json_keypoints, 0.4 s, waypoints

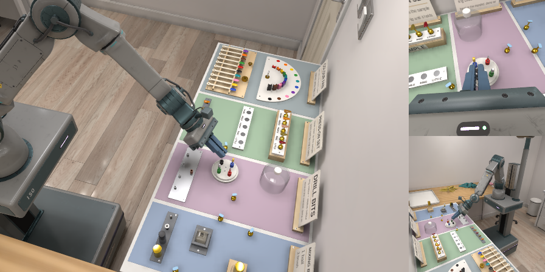R 686 180 74, 75 -16 -64, -21 -98 0, 4. Base. Camera 720 -396 877, -10 61 -79, 97 23 6
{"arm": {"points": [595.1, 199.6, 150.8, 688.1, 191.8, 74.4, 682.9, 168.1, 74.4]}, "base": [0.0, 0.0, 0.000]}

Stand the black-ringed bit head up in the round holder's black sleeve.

{"arm": {"points": [595.4, 199.9, 146.8, 688.1, 190.1, 70.6, 683.9, 170.5, 70.6]}, "base": [0.2, 0.0, 0.000]}
